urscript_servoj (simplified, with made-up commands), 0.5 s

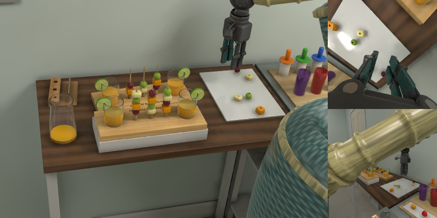R joints 138 51 39 108 -65 -73 -55, 695 -340 105, 0 1 -100, 100 8 0, 32. Torso joints 540. Base. Camera -300 770 955, 62 -51 -59, -60 -80 7
servoj([2.4112, 0.8964, 0.6759, 1.8889, -1.1402, -1.2706, -0.9524])
rq_move(182)
set_torso([0.540])
set_base([0.000, 0.000, 0.0000])

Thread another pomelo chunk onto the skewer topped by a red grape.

servoj([2.4330, 1.0342, 0.6092, 1.8987, -1.2321, -1.2960, -1.1185])
set_base([0.000, 0.000, -0.0002])
